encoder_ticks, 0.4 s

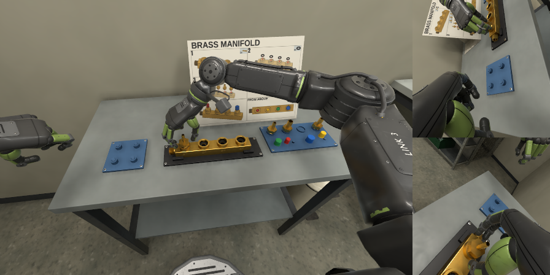R joints 92 24 -91 85 118 -64 -47, 458 18 952, 0 -1 -100, -22 98 -1, 43, tips 15 18 124, 24 75 125, 6 76 126, -10 40 66, -21 39 59. L joints 48 95 -34 128 100 -57 -32, 389 327 1022, 32 19 -93, -50 86 0, 22, tips 17 -21 106, 17 -73 107, 6 -43 74, -10 -40 66, -21 -39 60. Torso joints 378. Base. Head -7 47. Camera 101 -8 1346, 67 -8 -74, -12 -99 0
3098,2317,1012,3020,3391,1324,1513,43,15,18,124,24,75,125,6,76,126,-10,40,66,-21,39,59,2595,3134,1659,3505,3184,1403,1689,22,17,-21,106,17,-73,107,6,-43,74,-10,-40,66,-21,-39,60,378,0,0,2048,1968,2586

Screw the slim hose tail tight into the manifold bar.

3066,2149,1058,2744,3472,976,1006,43,15,18,124,24,75,125,6,76,126,-10,40,66,-21,39,59,2595,3135,1659,3506,3184,1403,1690,22,17,-21,106,17,-73,107,6,-43,74,-10,-40,66,-21,-39,60,378,0,0,2048,1968,2586
